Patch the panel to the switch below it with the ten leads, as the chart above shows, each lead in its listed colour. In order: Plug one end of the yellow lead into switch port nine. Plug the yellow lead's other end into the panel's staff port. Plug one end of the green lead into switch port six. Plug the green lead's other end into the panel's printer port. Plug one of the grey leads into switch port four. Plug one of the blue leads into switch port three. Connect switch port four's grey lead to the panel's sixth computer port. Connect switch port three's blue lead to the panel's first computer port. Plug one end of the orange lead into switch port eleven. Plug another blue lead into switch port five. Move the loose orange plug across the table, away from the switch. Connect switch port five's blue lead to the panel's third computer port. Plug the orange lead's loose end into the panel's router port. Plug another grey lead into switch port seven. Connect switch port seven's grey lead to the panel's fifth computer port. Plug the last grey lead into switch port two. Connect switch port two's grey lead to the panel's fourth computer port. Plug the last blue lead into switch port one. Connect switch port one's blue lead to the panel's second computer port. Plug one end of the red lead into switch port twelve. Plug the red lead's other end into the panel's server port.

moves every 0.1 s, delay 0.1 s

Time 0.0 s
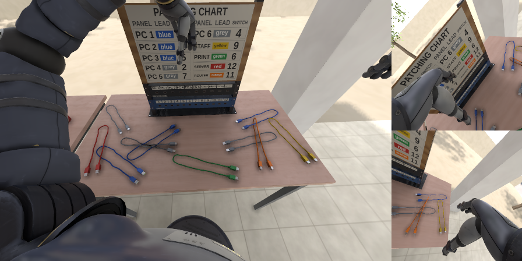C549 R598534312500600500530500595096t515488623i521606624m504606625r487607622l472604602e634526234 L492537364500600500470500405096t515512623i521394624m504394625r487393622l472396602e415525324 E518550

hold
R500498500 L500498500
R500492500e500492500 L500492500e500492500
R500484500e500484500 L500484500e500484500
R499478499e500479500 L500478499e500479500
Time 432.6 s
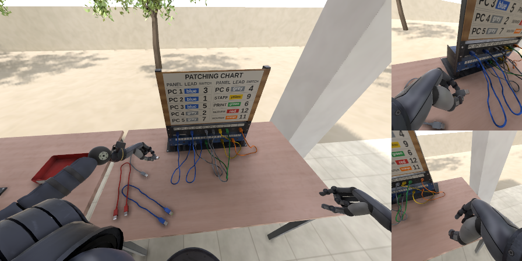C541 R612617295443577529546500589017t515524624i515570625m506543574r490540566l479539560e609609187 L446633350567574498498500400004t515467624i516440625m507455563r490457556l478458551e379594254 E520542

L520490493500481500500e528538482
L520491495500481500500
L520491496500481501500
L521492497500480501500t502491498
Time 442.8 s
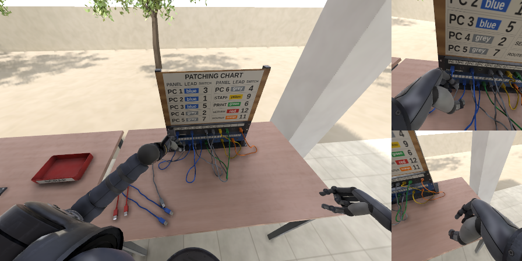C541 R612617295443577529546500589017t515524624i515570625m506543574r490540566l479539560e609609187 L482621357562574525537500407018t515476625i515431626m507456574r491459566l479461560e402616274 E520542

L495495489500520500500
L494498489500520500500
L494499489500519499500
L494501489500519499500e472458505
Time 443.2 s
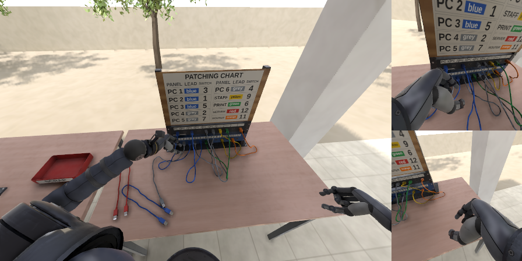C541 R612617295443577529546500589017t515524624i515570625m506543574r490540566l479539560e609609187 L480619352567574506508500400018t515476625i515431626m507456574r491459566l479461560e388603275 E520542

L494502489500519500500e476455509
L494504490499519500500e481457510
L493505491499519499500e488464510
L493506492500519499500
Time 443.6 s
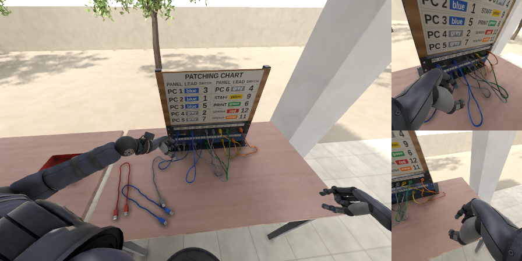C541 R612617295443577529546500589017t515524624i515570625m506543574r490540566l479539560e609609187 L477620346566573486480500402018t515476625i515431626m507456574r491459566l479461560e378584278 E520542

L493506492500519500500
L493507492500519500500
L494507491499520499500
L495507491499520499500
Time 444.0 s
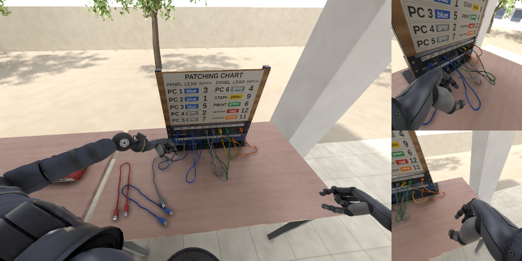C541 R612617295443577529546500589017t515524624i515570625m506543574r490540566l479539560e609609187 L474623342560573468453500412018t515476625i515431626m507456574r491459566l479461560e377580280 E520542

L495508491500520499500
L495509492500520500500
L495508492500519500500
L494508492500519500500
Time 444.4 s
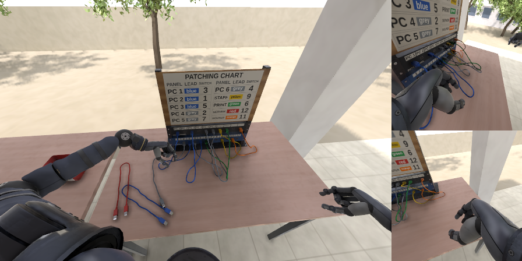C541 R612617295443577529546500589017t515524624i515570625m506543574r490540566l479539560e609609187 L471626338549572451429500429018t515476625i515431626m507456574r491459566l479461560e382588282 E520542

L493510491500518500500
L488516485500514500500
L482523477500509500500
L478529471
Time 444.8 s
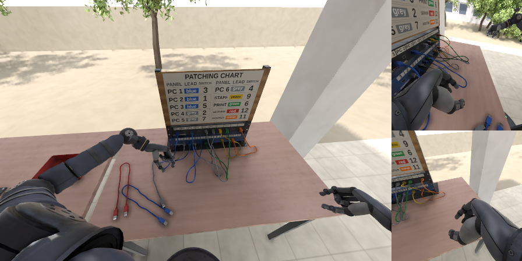C541 R612617295443577529546500589017t515524624i515570625m506543574r490540566l479539560e609609187 L467631332535572440414500450018t515476625i515431626m507456574r491459566l479461560e385593285 E520542

L477534467
L481536469
L486535474
L493528482
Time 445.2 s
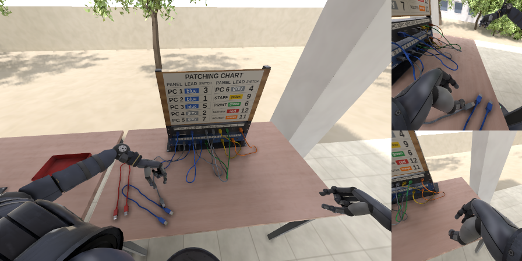C541 R612617295443577529546500589017t515524624i515570625m506543574r490540566l479539560e609609187 L458645319533572439412501452018t515476625i515431626m507456574r491459566l479461560e380591274 E520542

L499520489
L501510495
hold
hold
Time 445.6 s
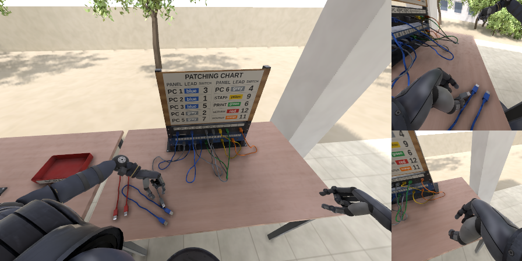C541 R612617295443577529546500589017t515524624i515570625m506543574r490540566l479539560e609609187 L456654313534572439412501452018t515476625i515431626m507456574r491459566l479461560e380594270 E520542

hold
L500500500
L502504500500499500500
L506512499500496500500
L507517498500494500500
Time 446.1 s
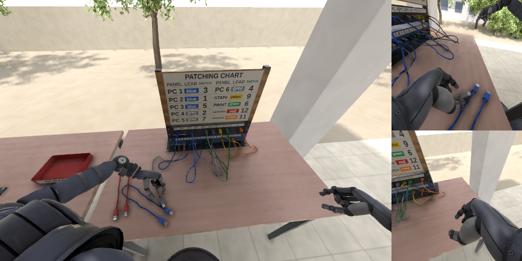C541 R612617295443577529546500589017t515524624i515570625m506543574r490540566l479539560e609609187 L457656314534572440413501451018t515476625i515431626m507456574r491459566l479461560e381594270 E520542

L504517497500493500500
L502512496500494500500
L503506495
L504502495e498498500
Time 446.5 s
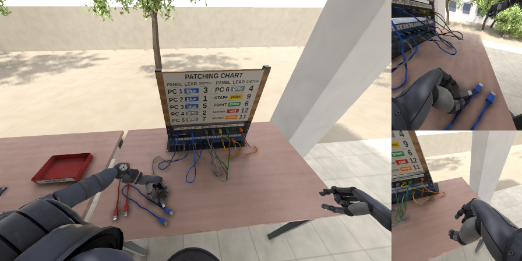C541 R612617295443577529546500589017t515524624i515570625m506543574r490540566l479539560e609609187 L459662312540572443417501444018t515476625i515431626m507456574r491459566l479461560e382598266 E520542

L504502495
L502501496
L501501497t499500499i500500499
hold
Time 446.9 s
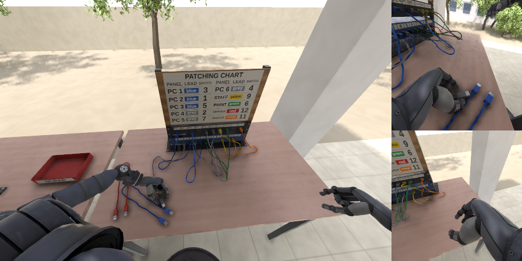C541 R612617295443577529546500589017t515524624i515570625m506543574r490540566l479539560e609609187 L460662311539572443417500444017t516475625i515431626m507456574r491459566l479461560e381597266 E520542

hold
hold
L499501499t499497500i500503500
L498501498
Lt499497501
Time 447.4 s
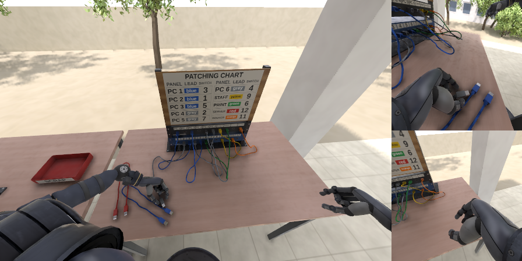C541 R612617295443577529546500589017t515524624i515570625m506543574r490540566l479539560e609609187 L460662310539572443417500444015t516474624i515432625m507456574r491459566l479461560e381597266 E520542

Lt499497500i500503500
Lt499497500i500503500
L500501499t499496500i500503500
Li500504500
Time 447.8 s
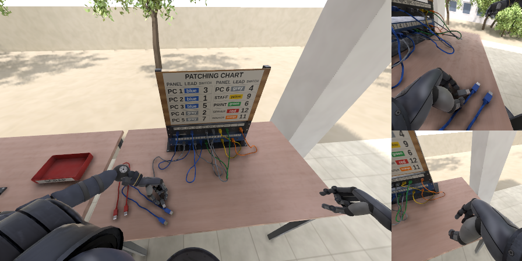C541 R612617295443577529546500589017t515524624i515570625m506543574r490540566l479539560e609609187 L460662310539572443417500444011t516472624i515436625m507456574r491459566l479461560e381596266 E520542

Lt499496500
Lt498495500i500504500
Li500504500
Lt498495500i500504500
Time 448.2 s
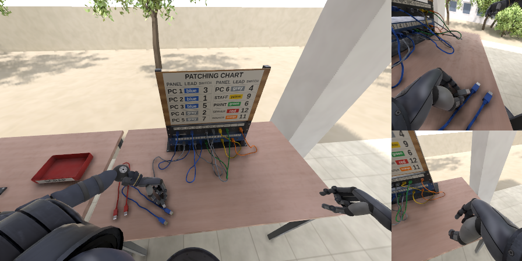C541 R612617295443577529546500589017t515524624i515570625m506543574r490540566l479539560e609609187 L460662310539572443417500444006t517468625i515439625m507456574r491459566l479461560e381596266 E520542

Lt499495498i501504498
Lt500488496i502511496m500500497r500500498l500500498
Lt500481493i503517493r500500497l500500497
Lt500481493i503517494m500500497l501500497
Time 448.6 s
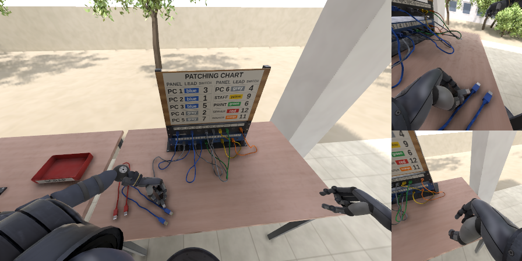C541 R612617295443577529546500589017t515524624i515570625m506543574r490540566l479539560e609609187 L460662310539572443417500444004t517467624i516440625m507456573r491459565l479461559e381596265 E520542

Lt500481493m500500497r499500497l501500497
Lm500500497r499500497
Lt499488496i501512496m500500497l500500497
L500498501t499493498i500508498m500500497r500500497
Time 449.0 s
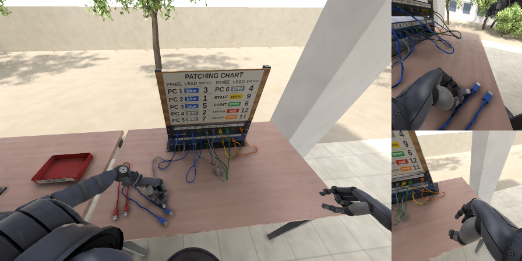C541 R612617295443577529546500589017t515524624i515570625m506543574r490540566l479539560e609609187 L460662310539572443417500444003t517465624i516440625m507456569r490460561l479461555e381596265 E520542

L501487502t499492498i501509497m500500497l500500498
L503475504t500493498i501508497m500500497r500499497l500499498
L509464511500498501500m500500497
L516457518500497501500
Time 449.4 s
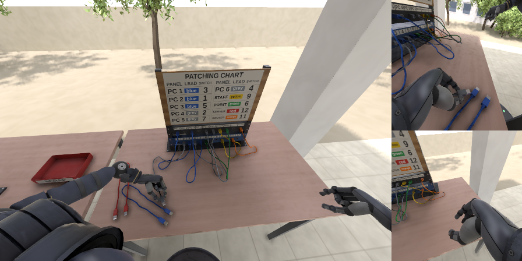C541 R612617295443577529546500589017t515524624i515570625m506543574r490540566l479539560e609609187 L461655311539572443418500443004t516467624i516440625m507456565r490459558l479461553e379593266 E520542

L523458525501496500500i501508498m500499498r500499499l500499499
L528464529501495500500
L530471528501493500500
L530477525501490500500t501492498r500499499l500499499
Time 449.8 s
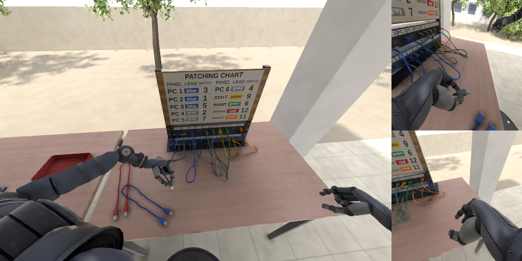C541 R612617295443577529546500589017t515524624i515570625m506543574r490540566l479539560e609609187 L471638323542573447422500438004t516466624i516440625m507455563r490458557l478459551e379589275 E520542

L524484519501486500500t501491497i501509497
L517489513500483501500r500499499
L514492510500481501500t501489497i502511497
L514493511501480500500t501492498i501508498
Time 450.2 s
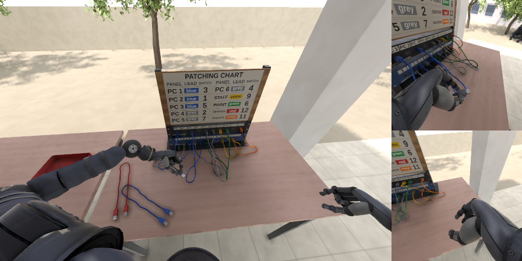C541 R612617295443577529546500589017t515524624i515570625m506543574r490540566l479539560e609609187 L481631331552574457437499422004t516466624i516440625m507455563r490457556l478459551e381590280 E520542

L514493511500481500500
L514493512500481500500
L514494512500481500500
L513494513500480500500
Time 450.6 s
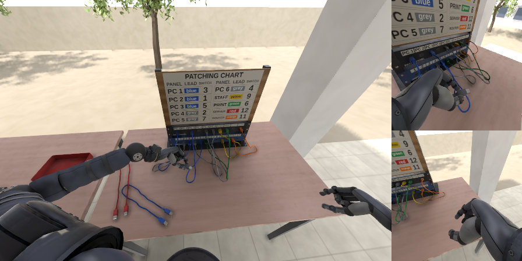C541 R612617295443577529546500589017t515524624i515570625m506543574r490540566l479539560e609609187 L488628337561574474461500408004t517466624i515440626m507455563r490457556l478459551e382591280 E520542

L512494514500480500500
L512494515501480501500
L511495515500481501500
L509495515500481501500t501490497i502510496
